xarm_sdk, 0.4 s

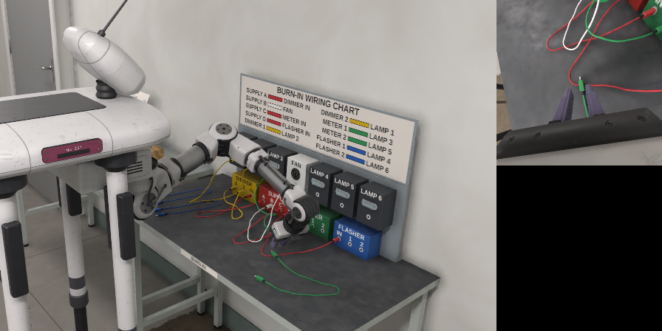R 661 -160 64, 12 58 -81, 98 -21 0, 24. Camera -460 -1277 922, 62 70 -35, 76 -65 4
arm.set_servo_cartesian([661.3, -160.1, 63.6, -180.0, -36.3, 77.8])
arm.set_gripper_position(185)

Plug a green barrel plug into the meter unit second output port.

arm.set_servo_cartesian([663.4, -159.0, 57.7, -180.1, -35.8, 78.3])
